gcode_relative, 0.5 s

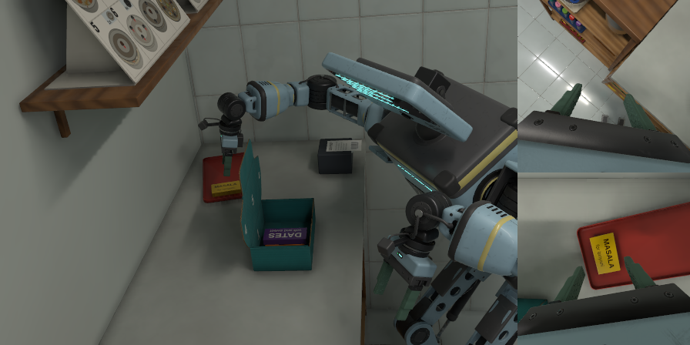R 510 -575 915, 21 -5 -98, -26 -97 0, 72. L 432 302 994, 41 0 -91, -1 -100 0, 77. Base. Camera 935 1164 1862, -26 -84 -48, -93 35 -11

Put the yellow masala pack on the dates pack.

T1 G91 G1 X5.5 Y-5.5 Z-0.5 A-0.2 B-0.2 C0.5 S72.2
